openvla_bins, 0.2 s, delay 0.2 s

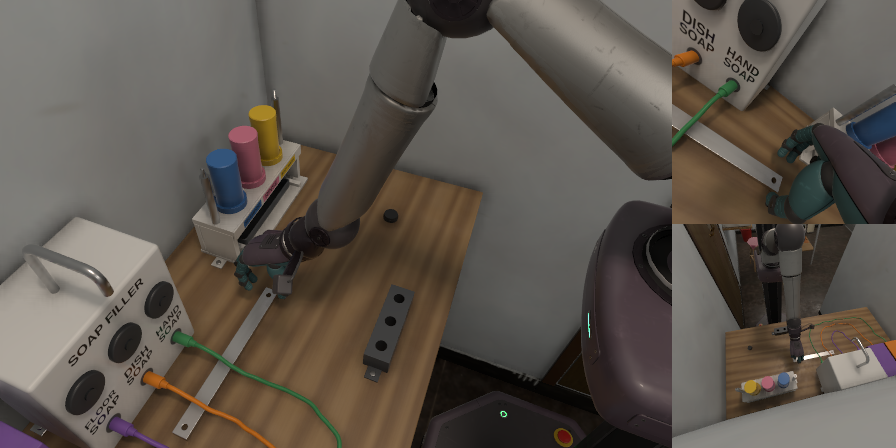R -122 111 818, -3 67 74, -92 -31 24, 47, tips 15 17 124, 24 79 125, 6 79 125, -10 40 66, -21 39 59. Base. Camera 735, 0 -68 -73

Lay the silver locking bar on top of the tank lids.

119 141 120 128 128 128 131 128 128 128 128 128 128 128 128 128 128 128 128 128 128 128 128 128 128
